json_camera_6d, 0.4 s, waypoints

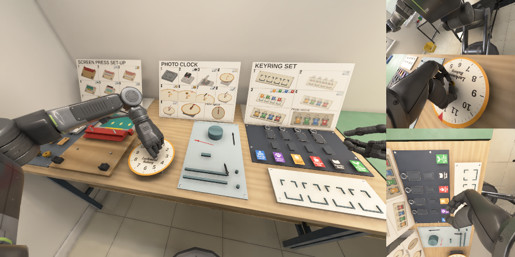R 451 27 367, -55 -6 84, 35 89 30, 10, tips 15 35 124, 23 59 125, 6 59 125, -10 41 66, -22 39 60. L -160 101 512, 5 75 66, -60 -51 62, 5, tips 18 -33 106, 18 -60 108, 7 -45 64, -10 -43 56, -21 -42 51. Base. Head 10 32. Camera 1255, -3 -74 -67
{"right": {"position": [0.451, 0.027, 0.367], "rotation": [0.760, -0.457, 0.461, 0.353, 0.887, 0.297], "gripper": 0.010, "thumb": [0.015, 0.035, 0.124], "index": [0.023, 0.059, 0.125], "middle": [0.006, 0.059, 0.125], "ring": [-0.010, 0.041, 0.066], "little": [-0.022, 0.039, 0.060]}, "left": {"position": [-0.160, 0.101, 0.512], "rotation": [-0.798, 0.431, -0.420, -0.600, -0.507, 0.619], "gripper": 0.005, "thumb": [0.018, -0.033, 0.106], "index": [0.018, -0.060, 0.108], "middle": [0.007, -0.045, 0.064], "ring": [-0.010, -0.043, 0.056], "little": [-0.021, -0.042, 0.051]}, "base": [0.000, 0.000, 0.000], "head": [0.173, 0.559]}

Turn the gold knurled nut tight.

{"right": {"position": [0.451, 0.027, 0.367], "rotation": [0.760, -0.457, 0.462, 0.352, 0.887, 0.297], "gripper": 0.009, "thumb": [0.015, 0.035, 0.124], "index": [0.023, 0.059, 0.125], "middle": [0.006, 0.059, 0.125], "ring": [-0.010, 0.040, 0.066], "little": [-0.021, 0.039, 0.060]}, "left": {"position": [-0.160, 0.105, 0.510], "rotation": [-0.971, -0.138, 0.198, 0.240, -0.636, 0.733], "gripper": 0.000, "thumb": [0.018, -0.041, 0.102], "index": [0.020, -0.050, 0.103], "middle": [0.007, -0.044, 0.064], "ring": [-0.010, -0.043, 0.056], "little": [-0.021, -0.041, 0.052]}, "base": [0.000, 0.000, 0.000], "head": [0.172, 0.559]}
